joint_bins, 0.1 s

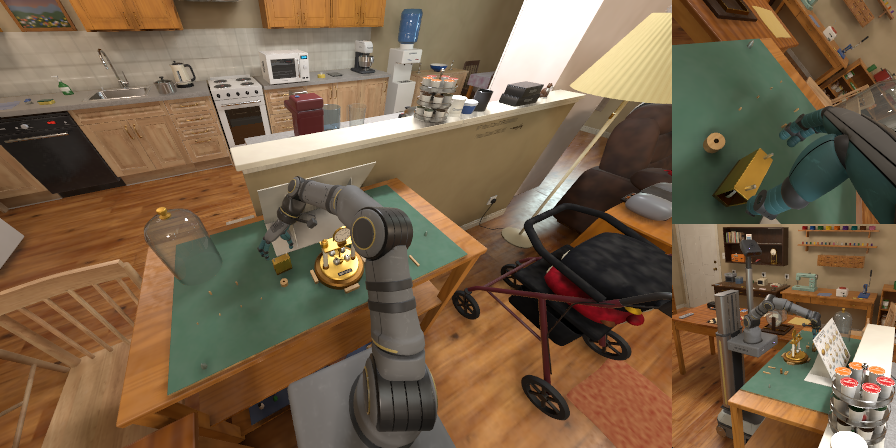R joints 21 42 36 76 15 70 -97, 515 127 112, 0 0 -100, -16 99 1, 68, tips 13 -1 104, 20 79 106, 6 80 105. Torso joints 531. Base. Camera 17 128 659, 68 -27 -68, -37 -93 0

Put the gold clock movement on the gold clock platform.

128 128 128 128 128 128 128 214 128 128 128 128 128 128 128 128 128 128 128 128 128
